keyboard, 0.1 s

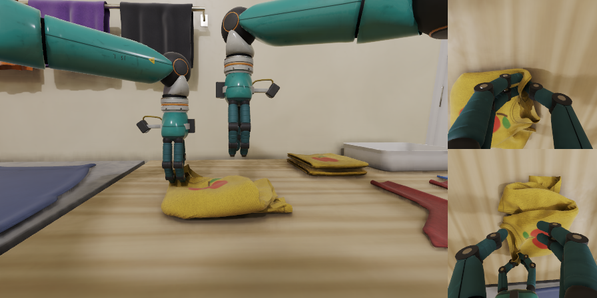R 29 56 411, -1 100 0, -1 0 -100, 48, tips 0 -33 146, 12 32 147, -12 32 147. L -106 130 432, 0 100 0, 0 0 100, 0, tips 0 7 143, 12 -7 145, -12 -6 144. Base. Head 0 9. Camera 946, 0 15 99, 100 0 0

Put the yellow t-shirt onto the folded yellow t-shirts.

R> a3 f6 w6 x8 thumb 0 2 0 index 0 -2 0 middle 0 -2 0
